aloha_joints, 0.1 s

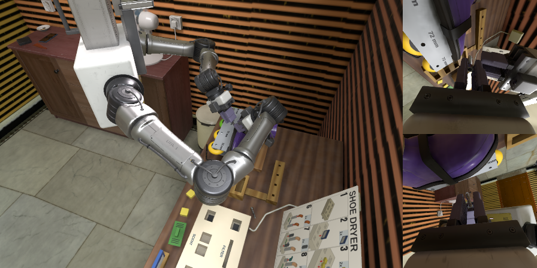R joints 68 58 -67 105 -61 92 100, 438 -252 206, -39 50 -77, -80 -60 1, 16. L joints 77 -1 -85 108 46 -76 -34, 411 -207 213, 41 -51 -76, 46 -60 66, 12. Torso joints 320. Base. Camera 150 -894 878, 14 68 -72, 97 -23 -3
[1.348, -0.011, -1.476, 1.883, 0.795, -1.321, -0.589, 0.13, 1.185, 1.021, -1.165, 1.825, -1.059, 1.604, 1.739, 0.17, 0.320, 0.000, 0.000, 0.000]

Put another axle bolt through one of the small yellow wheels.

[1.366, -0.026, -1.479, 1.840, 0.976, -1.404, -0.644, 0.07, 1.189, 1.074, -1.180, 1.814, -1.110, 1.633, 1.749, 0.17, 0.320, 0.000, 0.000, 0.000]
